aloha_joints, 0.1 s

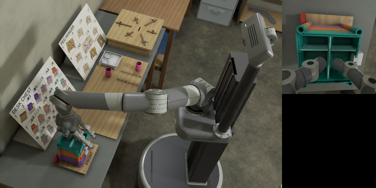R joints -47 59 -61 63 17 106 157, 683 236 187, -10 3 -99, -96 26 11, 10, tips 0 -17 175, 30 99 175, 0 16 178, -30 110 169. Torso joints 710. Base. Camera 458 1107 1608, -6 -63 -77, -100 -3 9
[-0.825, 1.038, -1.056, 1.104, 0.299, 1.847, 2.741, 0.06, 0.000, -0.017, 0.175, 0.030, 0.099, 0.175, 0.000, 0.016, 0.178, -0.030, 0.110, 0.169, 0.710, 0.000, 0.000, 0.000]

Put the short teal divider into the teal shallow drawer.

[-0.813, 0.996, -1.053, 1.099, 0.244, 1.890, 2.691, 0.36, 0.000, -0.044, 0.176, 0.030, 0.120, 0.161, 0.000, 0.040, 0.178, -0.030, 0.116, 0.165, 0.710, 0.000, 0.000, 0.000]
